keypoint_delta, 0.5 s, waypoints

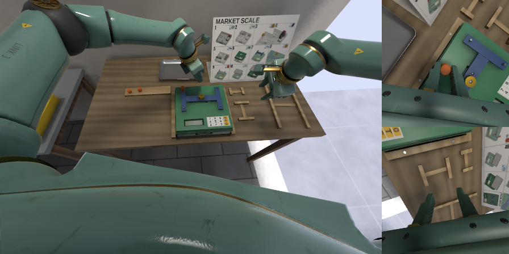R 285 382 346, 3 94 34, -8 -33 94, 44. L 37 427 469, 33 93 16, 42 1 -91, 20. Base. Camera 571, 0 90 45, 100 0 0

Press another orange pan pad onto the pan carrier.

R500500500 L571517485493500510514500476 B500500500
